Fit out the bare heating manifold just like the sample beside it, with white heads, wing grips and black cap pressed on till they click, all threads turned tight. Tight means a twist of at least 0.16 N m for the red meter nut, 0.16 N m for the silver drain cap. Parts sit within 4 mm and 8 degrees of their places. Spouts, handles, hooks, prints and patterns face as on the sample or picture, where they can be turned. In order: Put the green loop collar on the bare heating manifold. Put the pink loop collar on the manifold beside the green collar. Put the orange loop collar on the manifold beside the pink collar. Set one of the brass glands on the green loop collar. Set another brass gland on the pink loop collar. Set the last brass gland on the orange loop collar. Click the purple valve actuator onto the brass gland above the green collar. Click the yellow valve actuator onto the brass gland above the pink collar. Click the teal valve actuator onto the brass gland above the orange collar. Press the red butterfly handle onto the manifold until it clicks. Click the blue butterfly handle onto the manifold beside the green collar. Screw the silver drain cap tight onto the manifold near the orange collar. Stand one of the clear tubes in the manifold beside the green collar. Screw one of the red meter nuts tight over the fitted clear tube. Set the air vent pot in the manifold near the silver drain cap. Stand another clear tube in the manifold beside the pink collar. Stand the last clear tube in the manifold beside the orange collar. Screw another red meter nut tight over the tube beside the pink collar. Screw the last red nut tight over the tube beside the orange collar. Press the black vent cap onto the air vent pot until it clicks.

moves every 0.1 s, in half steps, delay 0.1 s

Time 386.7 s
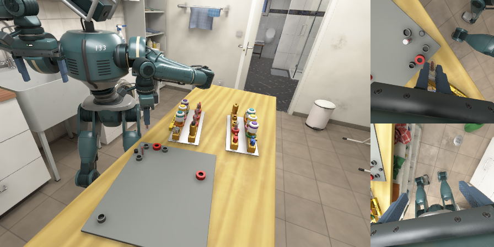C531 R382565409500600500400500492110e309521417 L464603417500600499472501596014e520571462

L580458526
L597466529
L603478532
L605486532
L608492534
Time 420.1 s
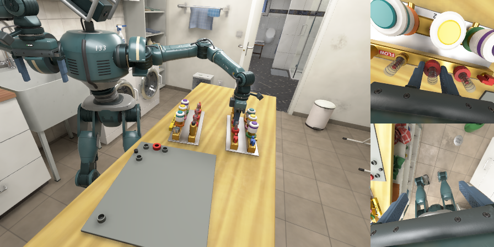C531 R382565409500600500400500492110e309521417 L563620450500600499472500404033e523549511

L500502500500606500500
L500502500500608502500e500508502
L500502500500606502500
L500502498500606500500
L500502498500606502500
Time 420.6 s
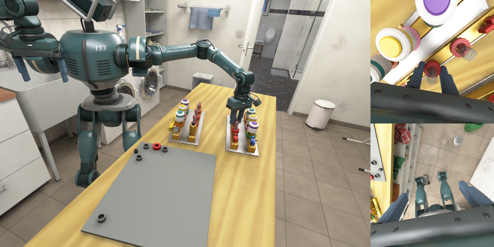C531 R382565409500600500400500492110e309521417 L563620450501600499406500467033e523549511

L500502498500606502500
L500502498500606502500e500510502
L500502498500606502500
L500502498500606502500
L498502498500606502500
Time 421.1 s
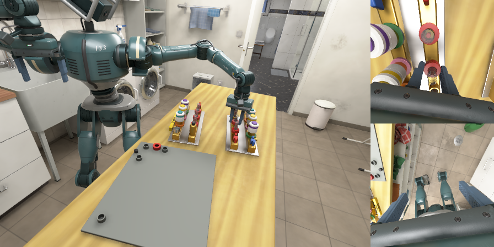C531 R382565409500600500400500492110e309521417 L563620450501600499413501550033e523550511

L498502500500606502500
L498502500502606502500
L498502500502606502500
L498502500502606502500e502508498
L498502500502606502500
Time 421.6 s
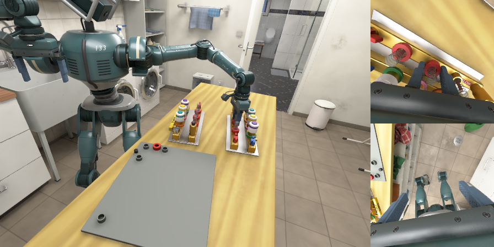C531 R383565409500600500400500492110e309521417 L563620450501600498500502600033e523550512

L498502500502600500500
L498502500502564500500
hold
L498502500502504500500
hold
